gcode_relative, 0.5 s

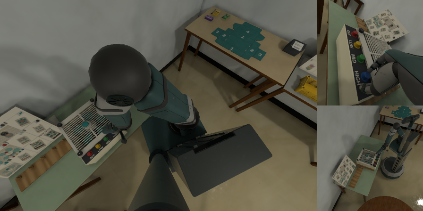R 180 386 877, 1 5 -100, 34 94 5, 21, tips 15 23 124, 15 74 127, 7 43 74. Base. Camera -8 153 1572, 34 -13 -93, -37 -93 0

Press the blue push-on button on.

G91 G1 X1.3 Y1.6 Z5.1 A0.0 B0.0 C0.0 S16.8
M100 (thumb) -0.1 1.1 0.0
M100 (index) 0.0 -7.0 -1.3
